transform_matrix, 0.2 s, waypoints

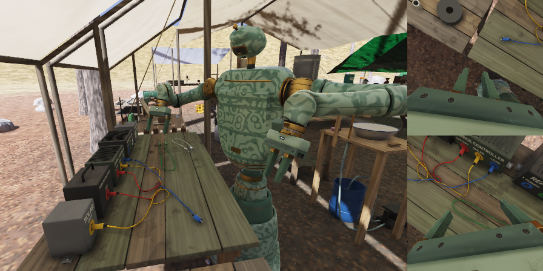R 396 -323 182, 37 11 -92, 24 -97 -2, 110. L 396 327 176, 39 -10 -92, -25 -97 0, 31. Base. Camera 884 574 447, -64 -71 -29, -74 67 -1
right matrix: 0.897 0.239 0.372 0.396 0.214 -0.971 0.109 -0.323 0.387 -0.018 -0.922 0.182; gripper: 0.110
left matrix: 0.888 -0.250 0.386 0.396 -0.228 -0.968 -0.103 0.327 0.399 0.003 -0.917 0.176; gripper: 0.031
base: 0.000 0.000 0.000

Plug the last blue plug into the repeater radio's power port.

right matrix: 0.896 0.240 0.373 0.396 0.214 -0.971 0.110 -0.324 0.388 -0.019 -0.921 0.182
left matrix: 0.888 -0.250 0.386 0.396 -0.229 -0.968 -0.100 0.325 0.398 0.001 -0.917 0.176
base: -0.002 0.007 0.051
